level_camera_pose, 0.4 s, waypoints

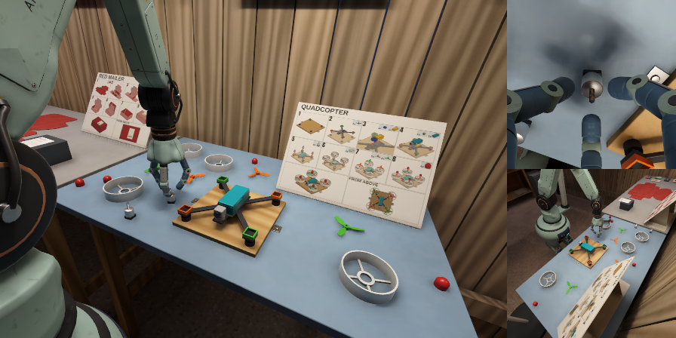R -213 356 570, 0 100 1, 92 0 -39, 33, tips 0 -25 147, 21 12 146, -21 12 146. Base. Camera 406, 3 45 90, 100 -7 0
R447589393500600501592500461033t500500500i500500500m500500500 B500500500

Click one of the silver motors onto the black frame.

R447595393500600501592500461033i501500500
